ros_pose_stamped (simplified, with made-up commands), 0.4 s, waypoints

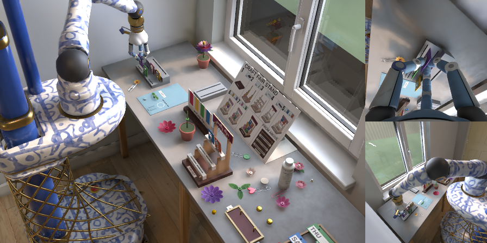R 462 390 83, 3 0 -100, 100 0 3, 2, tips 0 -11 146, 6 5 144, -5 5 144. Base. Camera -213 -1244 1320, 35 64 -69, 88 -48 0
pose: {position: {x: 0.4621, y: 0.3902, z: 0.0829}, orientation: {x: 0.706, y: 0.708, z: 0.010, w: 0.012}}
gripper: {position: 0.0022}
thumb: {thumb_x: 0.0000, thumb_y: -0.0113, thumb_z: 0.1464}
index: {index_x: 0.0064, index_y: 0.0054, index_z: 0.1443}
middle: {middle_x: -0.0054, middle_y: 0.0053, middle_z: 0.1443}
base: {forward: 0.0000, left: 0.0000, turn_left: 0.000}

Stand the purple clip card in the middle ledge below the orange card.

pose: {position: {x: 0.4355, y: 0.3620, z: 0.1174}, orientation: {x: 0.708, y: 0.705, z: 0.039, w: 0.010}}
gripper: {position: 0.0000}
thumb: {thumb_x: 0.0000, thumb_y: -0.0039, thumb_z: 0.1429}
index: {index_x: 0.0030, index_y: 0.0015, index_z: 0.1417}
middle: {middle_x: -0.0019, middle_y: 0.0008, middle_z: 0.1417}
base: {forward: 0.0001, left: 0.0001, turn_left: 0.000}
